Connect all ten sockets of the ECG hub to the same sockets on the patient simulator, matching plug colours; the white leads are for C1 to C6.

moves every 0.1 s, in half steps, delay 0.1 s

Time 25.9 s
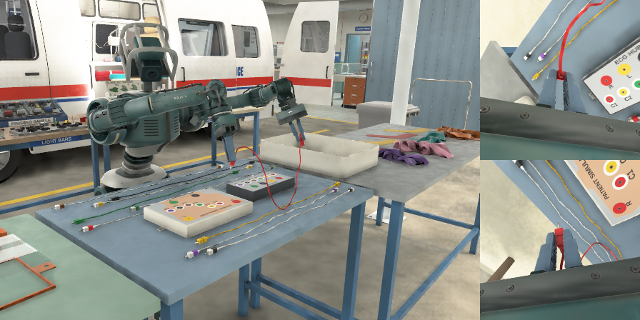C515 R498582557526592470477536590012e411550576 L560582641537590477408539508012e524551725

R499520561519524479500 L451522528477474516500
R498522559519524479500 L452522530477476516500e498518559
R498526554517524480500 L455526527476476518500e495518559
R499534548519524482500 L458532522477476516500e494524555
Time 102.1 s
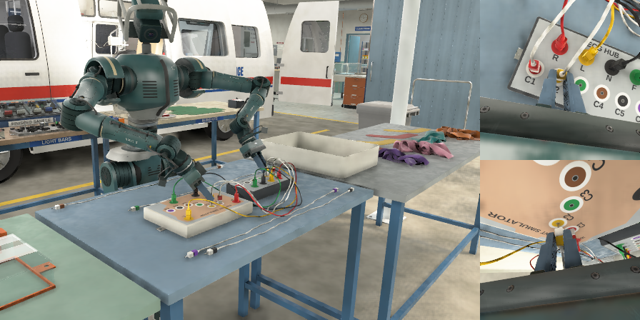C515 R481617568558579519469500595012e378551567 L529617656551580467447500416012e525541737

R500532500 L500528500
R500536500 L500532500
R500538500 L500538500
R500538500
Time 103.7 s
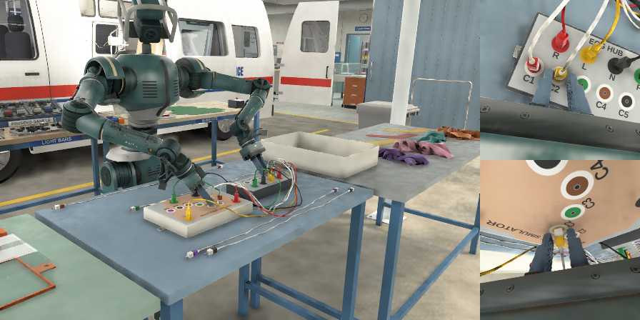C515 R480620568557580519469500595022e379552567 L529620656551580468447500415022e525543736

R481472493498500501500e481478493 L485472513e502482512
R471460490498498504500e474468491 L479458518503502500500
R468452490495496507500 L481452521510508502500
R472454492492496512500 L491454523518512503500
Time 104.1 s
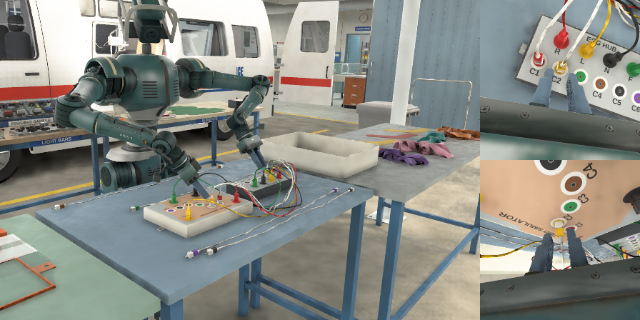C515 R476612566556581518468501595022e375548566 L525612659550580468445501416022e525539739

R478458495489496517500 L502460524524516504500
R482462500487494522500 L511462525528520505500
R483464498485492523500 L513464525529522504500
R483464498484492524500 L513462525529522504500
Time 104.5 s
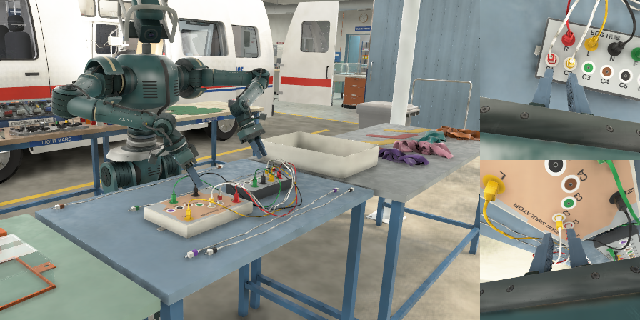C515 R471603566544589513464504593022e373541564 L526603664544587477434514426022e524531743

R483464498484494524500 L512464527531522506500
R482466500485494523500 L513468528531522506500
R477476504485492523500 L513478531529524504500
R471490509485492523500 L510490534529524504500e497480500
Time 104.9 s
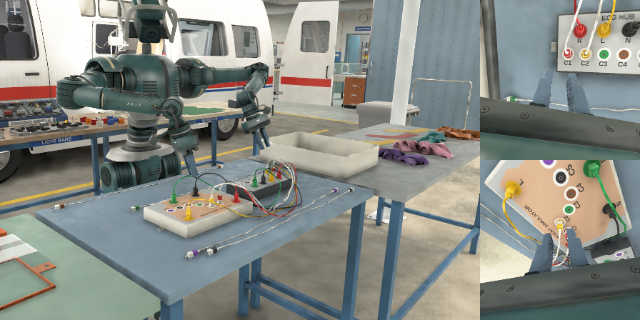C515 R467596565527596504458508590022e377534564 L529596670539592490422527443022e524525746

R463502512485494523500 L508500538531522506500
R459510516485494523500 L506508539529522504500
R459514519485492523503e510486502 L506514542529522504503e500502503
R459516519485492523500 L506514542531522503500e501498494
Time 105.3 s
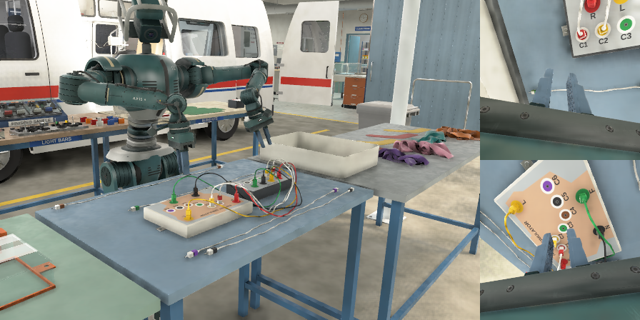C515 R458596569510599493451511587022e380531564 L531596679535593504413535465023e523522747

R459514516485494523500 L506514542531522503500
R457514518485494523500 L508512540529522504500
R457512518485492523500 L506514542531522506500
R459512519485492523500 L506514542531522506500
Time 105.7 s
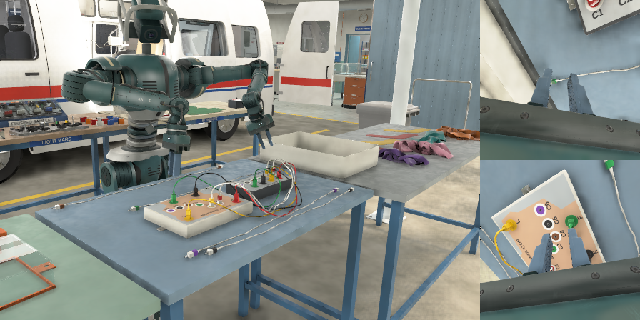C515 R449600573493598482445511583025e382530564 L532599688535592520408537489025e523522747

R460512518485494523500 L508512540529522504500
R459512516485494523500 L508512540529522504500e501516502
R459512516484494524500e528496505 L506512539529522504500
R460512518485494523500 L508512540529522504500
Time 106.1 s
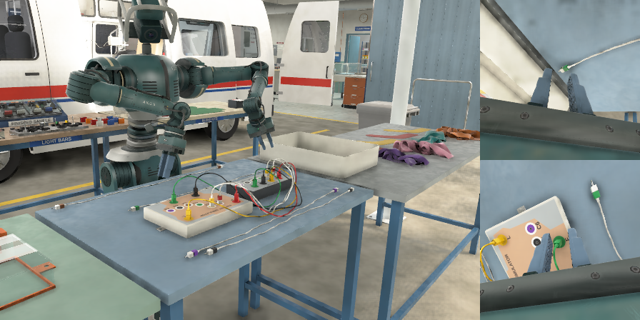C515 R440602577478593470439510578025e386530565 L534602697536587534407534514025e523524746

R463516518485492523500 L506516539529524504500
R463524518485492523500 L504522533529524504500
R467530517485494523500 L502530527529522504500
R470536517485494523500 L502536524529522504500e506530476
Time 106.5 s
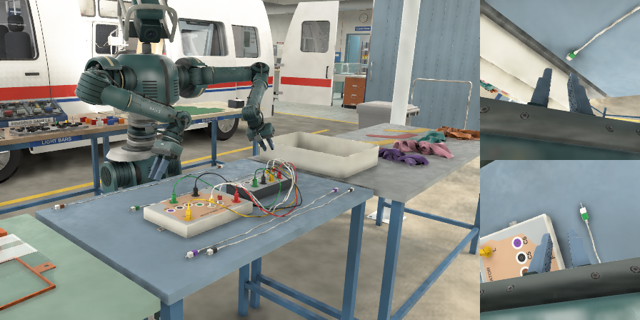C515 R432607581465584458433508574025e392531566 L535606705541579546411525537025e524525744

R473540517485494523500 L501540523529522504500e506538476
R474542516485492523500 L500542521529522504500
R474542516485492523500 L500540518529522504500
R474540516487494522500 L500538518528522503500
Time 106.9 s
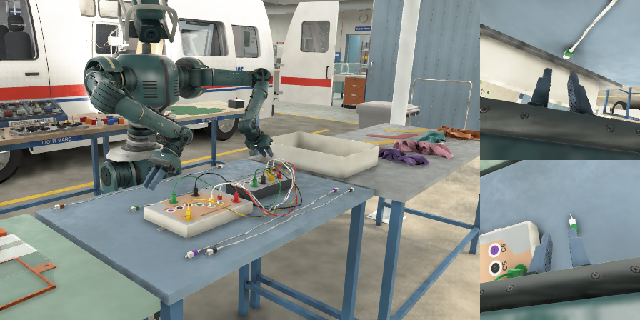C515 R426616584453571447428504569025e402538570 L535616710548569555418512556025e525532738

R480532514489496517500 L500532516523518502500
R486522509492496512500 L499522511515512503500e500522487
R491512505495498507500e516510510 L498512507510506502500e499516498
hold
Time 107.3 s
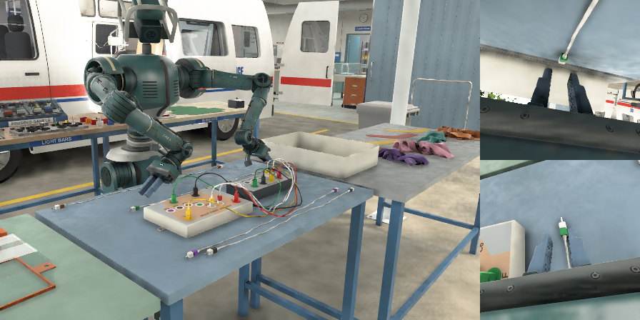C515 R422622587447561441425500566025e409545574 L535622713553561559425501566025e526537732

hold
hold
R496506495 L505506506
R490514488 L513514515e497514521
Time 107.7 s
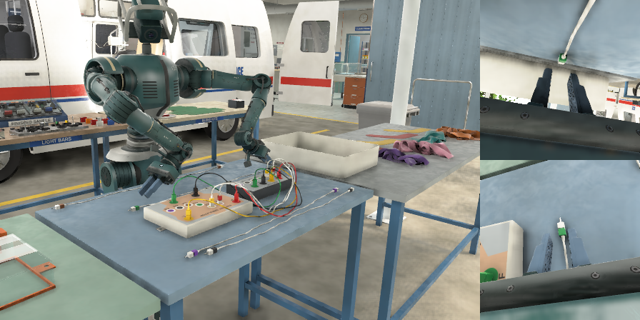C515 R421622587447560440425500567025e410545575 L535622713553560559426500567025e526538732

R485522482 L518520524e494522534
R482526479500502500500 L520524527e493524532
R483528480 L518528524500498500500e493522526
R486528483 L514528517e495520512
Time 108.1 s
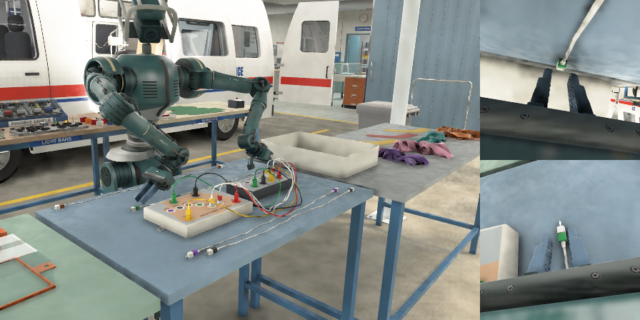C515 R418627583446560441426500567025e407547574 L539627718553560560425500566025e525542738

R491524489 L509524511
R495518494 L505518506
R497510497 L503510503
hold
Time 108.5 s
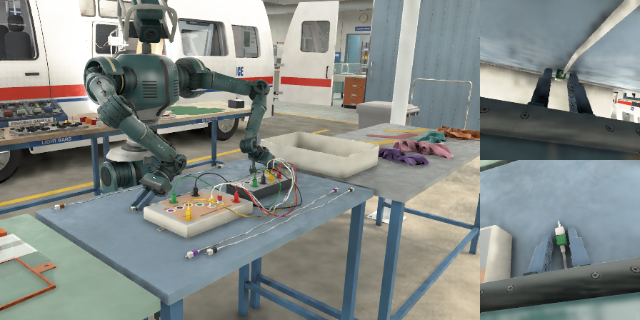C515 R416631581446560441426500567025e406549574 L541631720553560560425500566024e524545739

hold
R499504498500500500475 L501504502500500500475
hold
L501504502500500503500
hold
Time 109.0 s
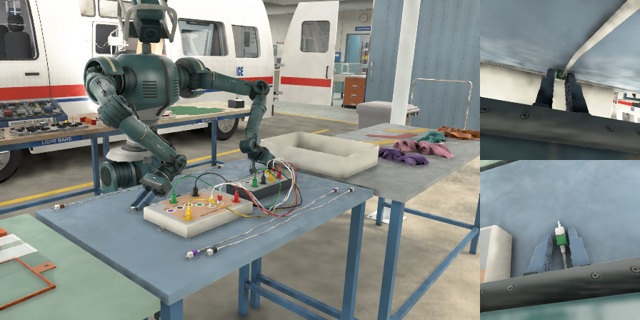C515 R416631581446560441426500567025e406549574 L541631720553560560425501566013e524545739

hold
hold
hold
R500504497
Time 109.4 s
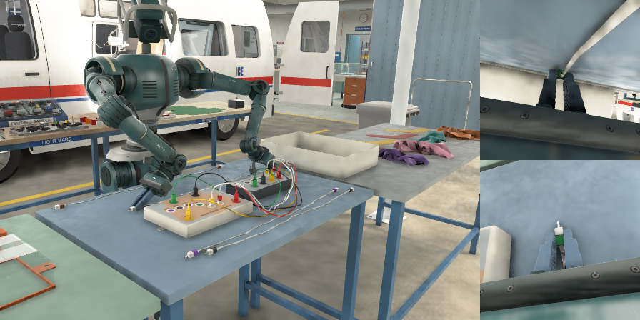C515 R416631581446560441426500567012e406549574 L541631720553560560425501566012e524545739

hold
hold
R502490499502500496500 L497492500496498501500
R503474500505502493500 L493476495492494499500
R505448503508504488500 L490448488485488497500
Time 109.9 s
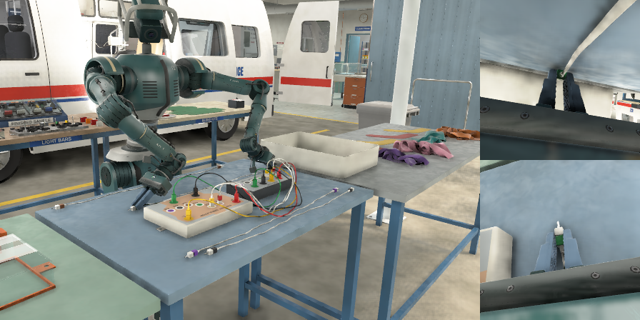C515 R416630581447562442426500567012e405548573 L541630720552562559424502565012e524544740

R508430501510506484500 L490430482479484497500
R519422492513506481500 L501424476476480496500
R530422483515506480500 L513424468473478496500
R536424475513508478500 L523426462473478496500
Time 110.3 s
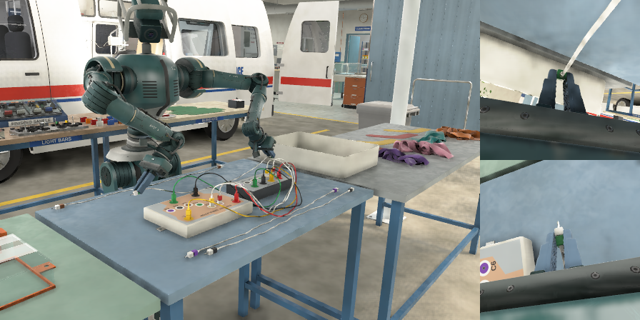C515 R419615580454573449429504571012e397538568 L540614716546570555417514553012e523538748

R540428467513508478500 L529426460473478496500
R543428464513508478500e458452493 L533426459471478496500e499468511
R546428464513508478500e463456497 L535428458471478496500e499468508
R547428466515506477500e465464498 L535428458472478495500e500474500
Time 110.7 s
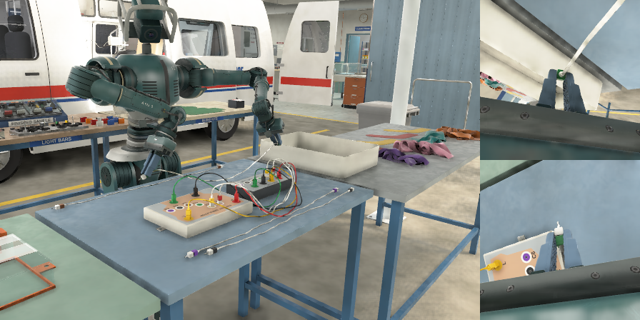C515 R429598573464584460435508575012e386526565 L547598706540580545410526534012e522531752

R544430466515506477500 L534430456472478495500
R547436463515508477500 L535436452471478496500
R552446462515508477500 L537448448471478496500
R558466460513508478500 L542466441471478493500
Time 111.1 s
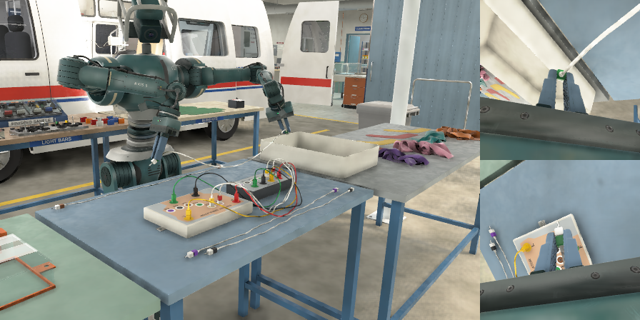C515 R439583565478593472441510580012e379520565 L554583696535587534406533512012e522526752

R562484459513506478500 L544482434471478493500
R565494456513506478500 L545494429472478495500
R566496455514508476500e523506502 L545498429472480495500e510498455
R568498456514508476500e525506502 L545498429469480494500e507496458
